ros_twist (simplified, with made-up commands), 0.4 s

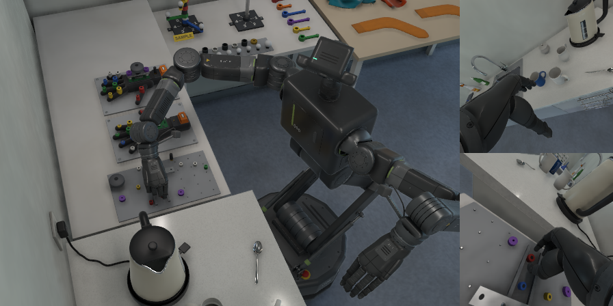R 565 -150 885, 1 5 -100, 23 97 5, 18, tips 15 24 125, 15 70 126, 6 43 74, -10 40 66, -22 39 60. L 352 504 1200, 0 0 -100, -100 0 0, 96, tips 15 12 123, 21 -106 124, 4 -106 125, -13 -107 122, -28 -104 102. Base. Camera 914 705 2250, -37 -50 -78, -83 55 4

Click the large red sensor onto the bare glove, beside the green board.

right_twist: {linear: {x: 0.000, y: 0.003, z: -0.024}, angular: {x: 0.00, y: 0.00, z: 0.00}}
right_gripper: {position: 0.018}
right_thumb: {thumb_x: 0.000, thumb_y: 0.000, thumb_z: 0.000}
right_index: {index_x: 0.000, index_y: 0.000, index_z: 0.000}
right_middle: {middle_x: 0.000, middle_y: 0.000, middle_z: 0.000}
right_ring: {ring_x: 0.000, ring_y: 0.000, ring_z: 0.000}
right_little: {little_x: 0.000, little_y: 0.000, little_z: 0.000}
left_twist: {linear: {x: 0.000, y: 0.000, z: 0.000}, angular: {x: 0.00, y: 0.00, z: 0.00}}
left_gripper: {position: 0.096}
left_thumb: {thumb_x: 0.000, thumb_y: 0.000, thumb_z: 0.000}
left_index: {index_x: 0.000, index_y: 0.000, index_z: 0.000}
left_middle: {middle_x: 0.000, middle_y: 0.000, middle_z: 0.000}
left_ring: {ring_x: 0.000, ring_y: 0.000, ring_z: 0.000}
left_little: {little_x: 0.000, little_y: 0.000, little_z: 0.000}
cmd_vel: {linear: {x: 0.000, y: 0.000}, angular: {z: 0.000}}
